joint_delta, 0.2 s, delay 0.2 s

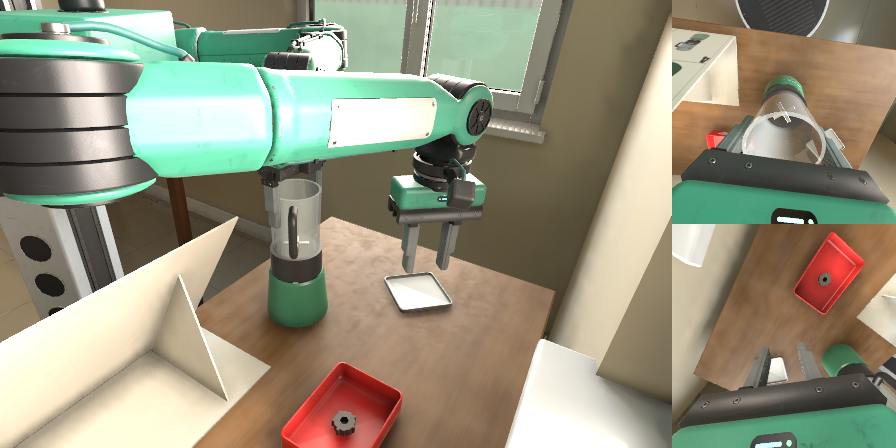R joints 103 48 -106 89 -81 85 116, 649 -317 1010, -1 -1 -100, -97 -23 1, 40. L joints 95 -6 -90 90 94 -89 62, 449 -186 1014, 1 0 -100, 56 83 0, 87. Torso joints 634. Base. Camera 538 -798 1329, -3 87 -49, 100 5 3

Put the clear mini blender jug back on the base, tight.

R500500500499501501499500 L484497505499484490151483 B500500500
